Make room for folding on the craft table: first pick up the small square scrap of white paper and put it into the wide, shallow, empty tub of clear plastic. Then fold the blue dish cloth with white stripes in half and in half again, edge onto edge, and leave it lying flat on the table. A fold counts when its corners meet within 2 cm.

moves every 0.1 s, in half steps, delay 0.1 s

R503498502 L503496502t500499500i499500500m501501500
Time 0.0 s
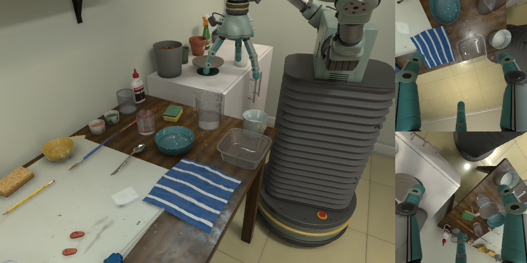C534 R539581561500600500472500404142t500418647i571541647m429541647e581537616 L525578447500600501528499596142t500582647i571459647m429459647e594525431

L504500498499498502500t500491500i492505500m508505500
L504508491498492503500t500488500i490506500m510506500
L507520478496484509500t500489500i490506500m510505500
L509534463495474516500t500492500i491505500m509505500
L512546448494468520500t500494500i490506500m510505500
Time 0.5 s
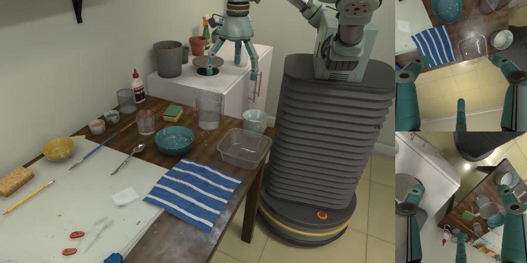C534 R539582562500600500472500404142t500418647i571541647m429541647e581537616 L525580445497600500523501597122t500569647i560466647m440465647e596527428

L512552441493462522500t500495500i490505500m509506500
L514556438494460525500t500495500i491505500m509506500
L514558438495458526500t500493500i490506500m510506500
L514560438497458527500t500492500i490506500m510505500
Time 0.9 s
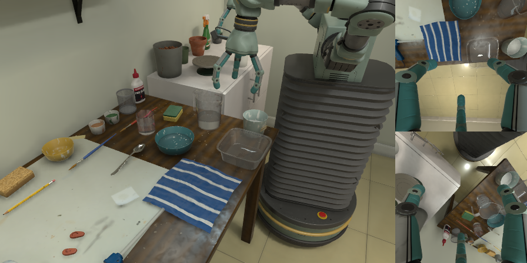C534 R539582561500600500472500404142t500418647i571541647m429541647e581537616 L526590434485599494500506600096t500561647i547473647m453473647e603535419

L513560439497458527500t500492500i490506500m510505500
L513560439499458528500t500492500i490506500m510506500
L511560438499460528500t500492500i490506500m510506500
L512560437500460529500t500492500i489506500m511506500
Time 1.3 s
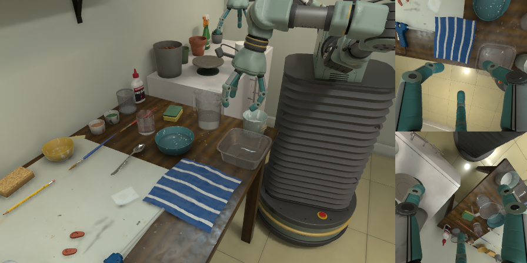C534 R539582561500600500472500404142t500418647i571541647m429541647e581537616 L527599426474596489479505598074t500551647i536479647m464479647e611546411

L514560438502460530500t500489500i490506500m511506500
L513560439504460531500t500488500i495503500m505503500
L513560439504462531500t500487500i496502500m504503500
L513560439507462530500t500491499i499501499m501501499
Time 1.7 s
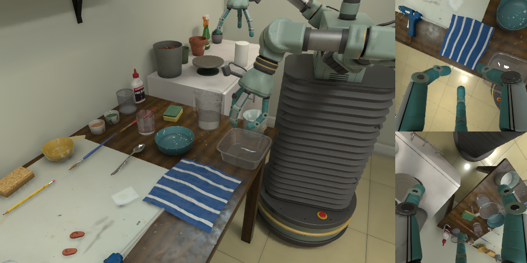C534 R539582561500600500472500404142t500418647i571541647m429541647e581537616 L528608415462591484458499591050t500538647i526485647m474485647e620554406

L514560438507462530500t500493498i488507496m512507496
L514560438508464531500t500496500i499501500m501500500
L513560439510464533500t500494499i494504498m506503498
L500556445513464532500t500487496i488507494m512507494
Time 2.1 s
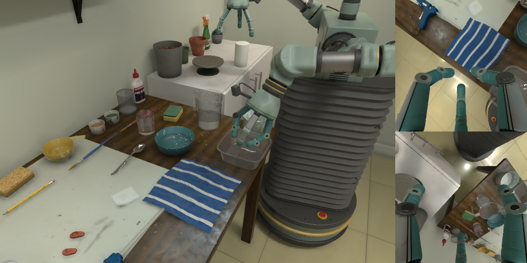C534 R539582561500600500472500404142t500418647i571541647m429541647e581537616 L529618405451584478442487580035t500529646i521488646m479488646e628560404

L482548458516464531500t500500501i504498501m496498501
L451536473517464530500t500504502
L420522491518464528500
L397510505520464527500
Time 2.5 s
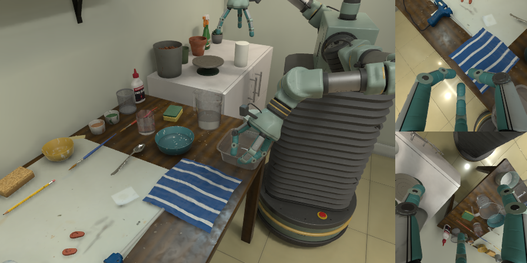C534 R539581561500600500472500404142t500418647i571541647m429541647e581537616 L525626398442577474431470566036t500527646i522488646m478487646e626567402

L384504514522464526500
L379500518524464525500
L377500518524464525500
L377500518526466526500
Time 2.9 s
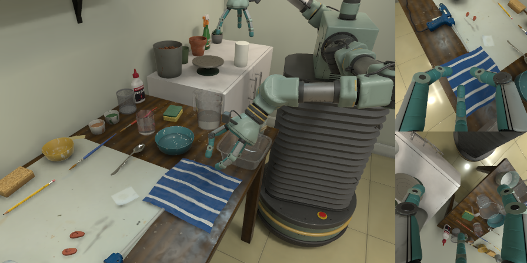C534 R539582561500600500472500404142t500418647i571541647m429541647e581537616 L507627400437573472425454547040t500528647i524486646m476486646e610576402

L377500518525466528500
L377500518525466528500
L376500520525466528500
L376500520528468527500
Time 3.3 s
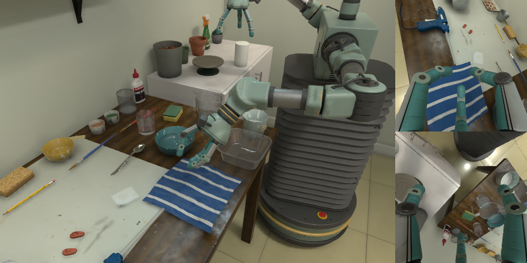C534 R539582561500600500472500404142t500418647i571541647m429541647e581537616 L487627402433568470426438525040t500528647i524486646m476486646e594586406

L376500520528470527500
L377502518528470527500e389546562
L377502518528470527500e390542572
L378498517527470529500
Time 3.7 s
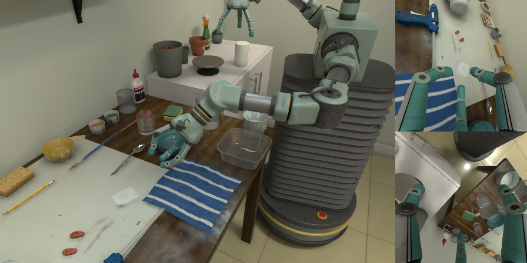C534 R539582561500600500472500404142t500418647i571541647m429541647e581537616 L466628405429563468433426502040t500528647i524486646m476486646e577594415

L382496517527472529500
L399500516524476525500
L425500513519482519500
L453498510511488512500
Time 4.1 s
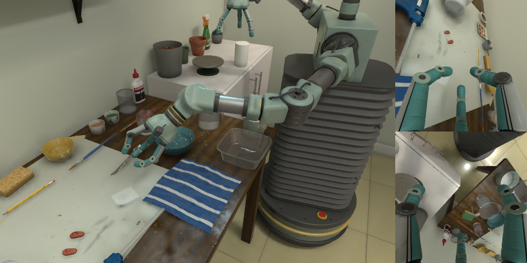C534 R539582561500600500472500404142t500418647i571541647m429541647e581537616 L448628407426558466445418482040t500528647i524486646m476486646e562598427

L478496505
hold
hold
hold
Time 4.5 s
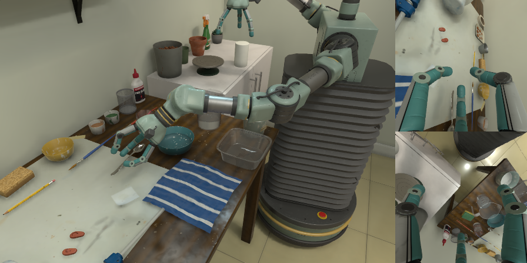C534 R539582561500600500472500404142t500418647i571541647m429541647e581537616 L443628408425556465449417477040t500528647i524486646m476486646e559599430

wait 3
L505494503
L505492503
L506492502
hold
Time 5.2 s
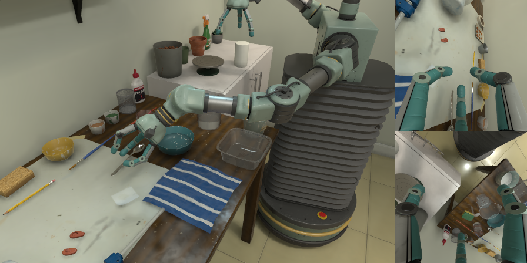C534 R539582561500600500472500404142t500418647i571541647m429541647e581537616 L443628408425556465449417477040t500528647i524486646m476486646e559599430

hold
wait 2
R503506502e496512495 L505504503e494512506
R503520502e496526495 L505518503e494526506
R503540502e496544495 L503538502e494542506
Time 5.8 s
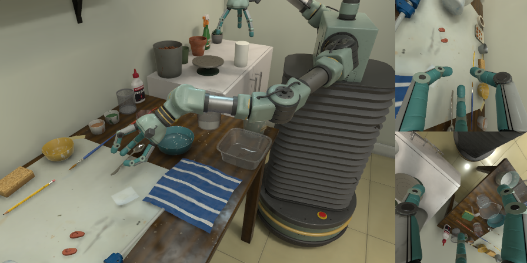C534 R539583561500600500472500404142t500418647i571541647m429541647e581538616 L444629408425556465449417477040t500528647i524486646m476486646e559600430

R503556502e495558497 L503554502e493556507
R503566499e494566498 L503564502e495564508
R504560500e495562497 L503558502e495562508
R504554500e498558496 L503554502e494558506
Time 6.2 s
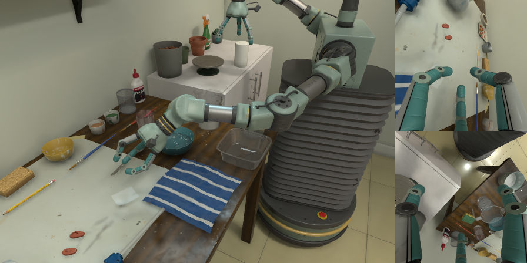C534 R539592561500600500472500404142t500418647i571541647m429541647e580547617 L443639408425556465449417477040t500528647i524486646m476486646e559609430

R503554502e498558496 L503552502e494558506
R503556502e498560496 L503554502e494560506
R503556502e497560493 L503552502e493560507
R502556501e497562493 L503554502e493562507
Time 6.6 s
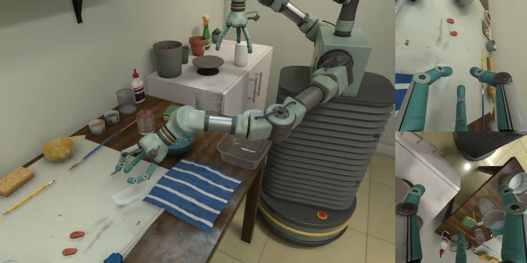C534 R539601561500600500472500404142t500418647i571541647m429541647e581556617 L443648408425556465449417477040t500528647i524486646m476486646e559618430

R502554501e499560494 L503552502e494560506
R503544502e501554491 L503544502e494556506
R503530502e501540491 L503528502e494542506
hold
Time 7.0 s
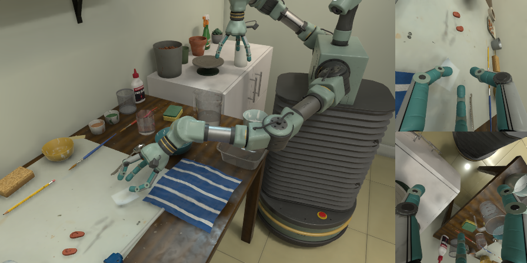C534 R539609561500600500472500404142t500418647i571541647m429541647e581565617 L443656408425556465449417477040t500528647i524486646m476486646e559626430

hold
R504500500
hold
hold
hold
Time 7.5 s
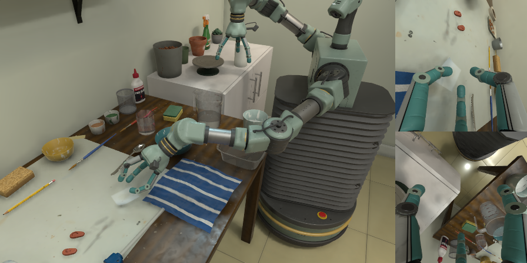C534 R539610561500600500472500404142t500418647i571541647m429541647e581566616 L443656408425556465449417477040t500528647i524486646m476486646e559627430

L502498501
L498502499
L494508498
L485518493501500498500
L478528490
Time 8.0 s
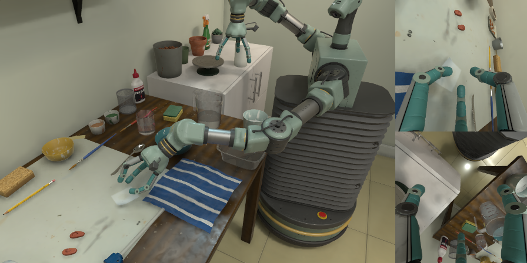C534 R539610561500600500472500404142t500418647i571541647m429541647e581566616 L443657408425556465449417477040t500528647i524486646m476486646e558628431

L475532491
L481532493501500498500
L489528495
L497520498
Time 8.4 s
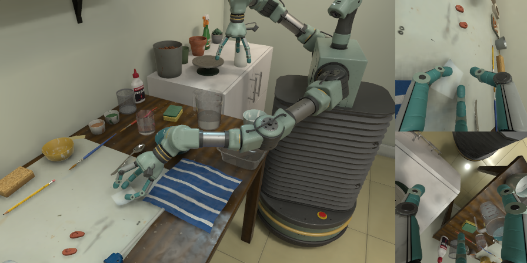C534 R539610561500600500472500404142t500418647i571541647m429541647e581566616 L438663406426557466448418476040t500528647i524486646m476486646e553629438

L502514501
L504508500
L506506502
hold
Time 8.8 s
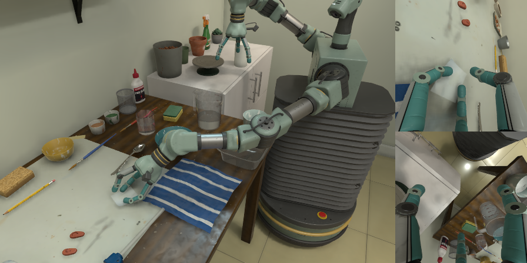C534 R539610561500600500472500404142t500418647i571541647m429541647e581566616 L438665406425557466448418476039t500528647i524488646m476488646e552630439

Li500498501m500497501
Li500497501
Li500496501m500496501
Lm500495501
Lt500495500i496499501m504498501
Li495500501m505500501
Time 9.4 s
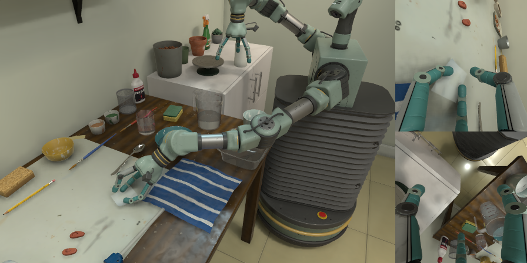C534 R539610561500600500472500404142t500418647i571541647m429541647e581566616 L438665406425557466448418476037t500527647i524488647m476489646e552630439

Lt500494500i495501500m505500500
L505502503t500494500i494501500m506501500
Lt500495500i494501500m506501500
Lt500494500i495501500
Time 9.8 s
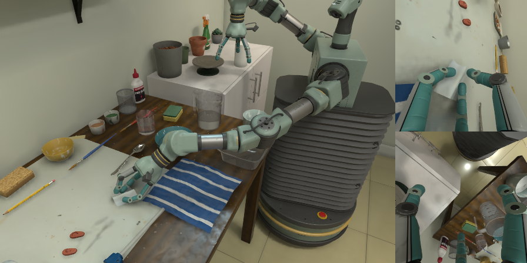C534 R539610561500600500472500404142t500418647i571541647m429541647e581566616 L438666406425557466448418476023t500519647i518492647m482492647e552630439

Lt500495500i494501500m505501500
Lt500495500i495501500m505501500
Lt500494500i495502500m505501500
Lt500495500i495502500m505501500
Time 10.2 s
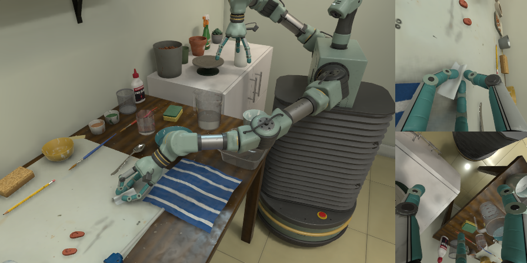C534 R539610561500600500472500404142t500418647i571541647m429541647e581566616 L438666406426557466448418476011t500513647i512494647m487494647e552630439

Lt500494500i495502500m505502500
Lt500494500i495502500m505502500
Lt500494500i494503500m505502500
Lt500493499i494503499m505503500
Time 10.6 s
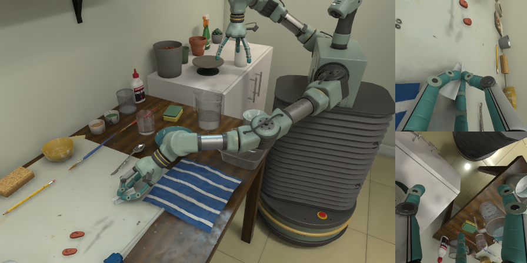C534 R539610561500600500472500404142t500418647i571541647m429541647e581566616 L438666406426557466448418476002t500507648i508495648m492495647e552630439

Lt500493498i493504498m506503499
Lt500496498i497502498m507504499
Lt500494497i494504497m505503497
Lt500490495i490507494m509505494
Lt500487494i485509492m513507492
Lt500486493i484510490m515507491
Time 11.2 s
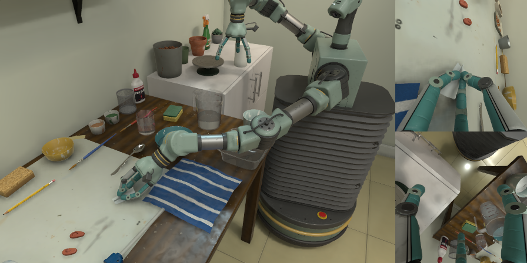C534 R539610561500600500472500404142t500418647i571541647m429541647e581566616 L438666406426557466448418476000t500506649i508495649m493497648e552630439

hold
hold
L505498503
L507500504
L508500503
L508502503
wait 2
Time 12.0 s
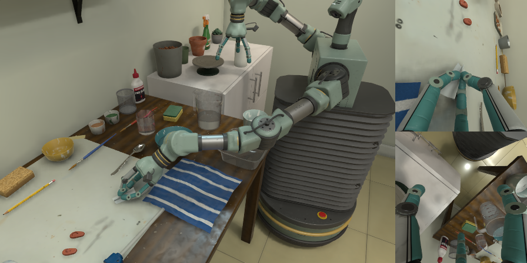C534 R539610561500600500472500404142t500418647i571541647m429541647e581566616 L439666406425557466448418477000t500506649i508495649m493497648e553631438

L508504503
hold
L508506503
L507506504
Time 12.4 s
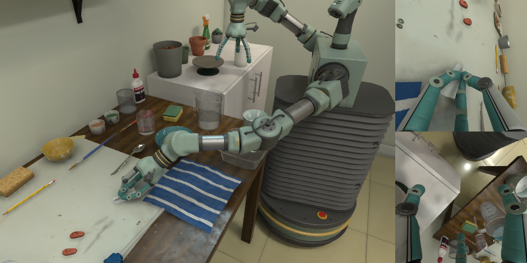C534 R539610561500600500472500404142t500418647i571541647m429541647e581566616 L439666406425557466448418477000t500506649i508495649m493497648e553631438

L507508504
hold
hold
hold
